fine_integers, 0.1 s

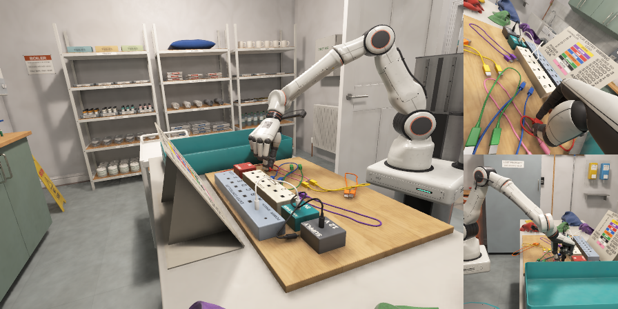R 552 -314 42, 7 2 -100, 94 34 7, 1, tips 21 52 176, 22 85 179, 9 64 89, -15 61 80, -31 60 72. Base. Camera 1209 407 388, -53 -80 -29, -82 57 -6
55211,-31441,4193,17813,25314,868,114,2119,5222,17616,2232,8490,17856,937,6443,8915,-1457,6054,7977,-3137,5958,7205,0,0,0

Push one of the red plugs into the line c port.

55171,-31463,4104,17810,25311,857,625,2119,4722,17616,2132,8690,17756,929,6437,8893,-1478,6014,8027,-3073,5957,7188,-6,20,5
